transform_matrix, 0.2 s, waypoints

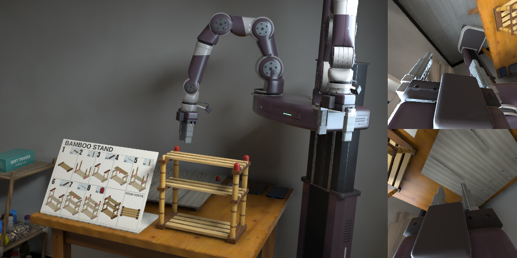R 350 -341 268, 6 -4 -100, 2 -100 4, 41. L 194 353 426, 1 1 -100, 1 -100 -1, 94. Base. Camera 1201 1410 695, -44 -87 -19, -89 44 5
right matrix: 0.998 0.022 0.060 0.350 0.024 -0.999 -0.036 -0.341 0.059 0.038 -0.998 0.268; gripper: 0.041
left matrix: 1.000 0.008 0.006 0.194 0.008 -1.000 0.005 0.353 0.006 -0.005 -1.000 0.426; gripper: 0.094
base: 0.000 0.000 0.000

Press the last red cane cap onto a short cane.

right matrix: 0.988 -0.141 0.067 0.325 -0.136 -0.989 -0.061 -0.374 0.075 0.051 -0.996 0.248
left matrix: 1.000 0.008 0.006 0.194 0.008 -1.000 0.006 0.353 0.006 -0.006 -1.000 0.426
